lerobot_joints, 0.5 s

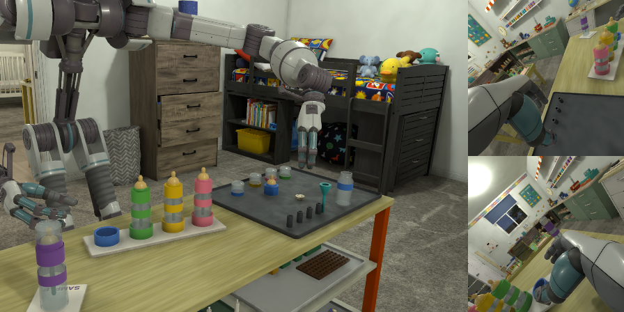R joints 28 75 -68 121 110 50 30, 505 -297 97, 64 73 -25, 75 -66 -1, 72, tips 22 12 153, 29 105 154, 6 104 154. L joints 97 59 -92 87 102 -43 -30, 768 317 175, -1 0 -100, -64 77 0, 68, tips 21 -14 153, 30 -102 155, 6 -102 155. Torso joints 500. Base. Camera 1442 -705 509, -66 70 -27, 72 69 4
{"right_j1.pos": 27.7, "right_j2.pos": 75.5, "right_j3.pos": -67.9, "right_j4.pos": 120.6, "right_j5.pos": 110.2, "right_j6.pos": 50.2, "right_j7.pos": 29.7, "right_grip.pos": 61, "right_thumb_x.pos": 21.6, "right_thumb_y.pos": 11.7, "right_thumb_z.pos": 153.0, "right_index_x.pos": 29.5, "right_index_y.pos": 104.5, "right_index_z.pos": 154.3, "right_middle_x.pos": 6.0, "right_middle_y.pos": 104.4, "right_middle_z.pos": 154.1, "left_j1.pos": 97.2, "left_j2.pos": 58.6, "left_j3.pos": -92.2, "left_j4.pos": 87.5, "left_j5.pos": 102.2, "left_j6.pos": -43.2, "left_j7.pos": -30.5, "left_grip.pos": 57, "left_thumb_x.pos": 21.5, "left_thumb_y.pos": -13.6, "left_thumb_z.pos": 153.2, "left_index_x.pos": 30.2, "left_index_y.pos": -102.1, "left_index_z.pos": 154.8, "left_middle_x.pos": 5.8, "left_middle_y.pos": -101.9, "left_middle_z.pos": 154.7, "t1.pos": 500.5, "forward.pos": 0.0, "left.pos": 0.0, "turn_left.pos": 0.0}

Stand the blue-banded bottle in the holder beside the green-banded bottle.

{"right_j1.pos": 27.7, "right_j2.pos": 75.5, "right_j3.pos": -67.9, "right_j4.pos": 120.6, "right_j5.pos": 110.2, "right_j6.pos": 50.2, "right_j7.pos": 29.7, "right_grip.pos": 61, "right_thumb_x.pos": 21.5, "right_thumb_y.pos": 12.1, "right_thumb_z.pos": 153.0, "right_index_x.pos": 29.5, "right_index_y.pos": 104.4, "right_index_z.pos": 154.3, "right_middle_x.pos": 6.0, "right_middle_y.pos": 104.8, "right_middle_z.pos": 154.1, "left_j1.pos": 98.9, "left_j2.pos": 60.8, "left_j3.pos": -96.1, "left_j4.pos": 85.0, "left_j5.pos": 89.9, "left_j6.pos": -37.2, "left_j7.pos": -6.4, "left_grip.pos": 58, "left_thumb_x.pos": 21.6, "left_thumb_y.pos": -12.9, "left_thumb_z.pos": 153.2, "left_index_x.pos": 30.1, "left_index_y.pos": -102.3, "left_index_z.pos": 154.8, "left_middle_x.pos": 5.6, "left_middle_y.pos": -101.5, "left_middle_z.pos": 154.7, "t1.pos": 500.3, "forward.pos": 0.0, "left.pos": 0.0, "turn_left.pos": 0.0}
